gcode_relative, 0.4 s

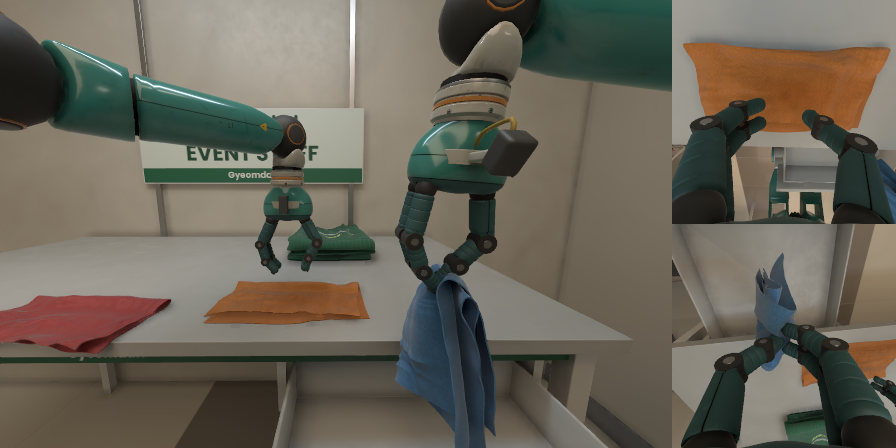R 424 -107 934, 7 8 -99, 1 100 8, 0, tips 0 -8 146, 12 5 147, -12 5 146. L 615 89 880, 1 0 -100, -1 -100 0, 40, tips 0 29 146, 12 -28 147, -12 -28 147. Base. Head 0 9. Camera 195 0 1021, 99 0 -15, 0 -100 0

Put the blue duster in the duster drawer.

T1 G91 G1 X-3.0 Y39.8 Z-42.2 A1.8 B0.0 C0.5 S0.0
T2 G91 G1 X0.0 Y0.0 Z0.0 A0.0 B0.0 C0.0 S39.6
